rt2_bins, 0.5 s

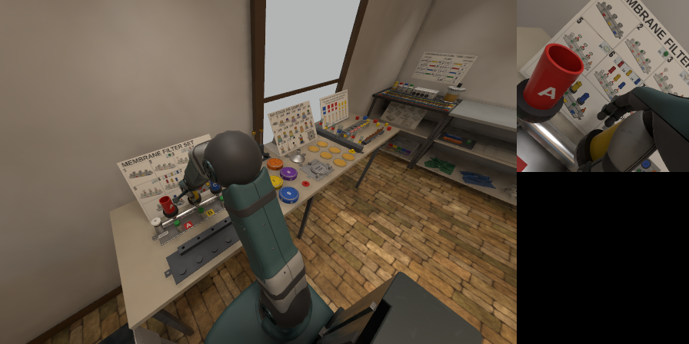R 615 43 102, 7 0 -100, 100 6 7, 67, tips 13 3 124, 24 85 125, 6 85 125. Base. Head -38 41. Camera 6 121 709, 60 -47 -65, -62 -79 0

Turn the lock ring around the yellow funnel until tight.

0 95 149 128 128 141 139 92 127 128 128 128 128 128 128 128 128 128 128 128 128 128
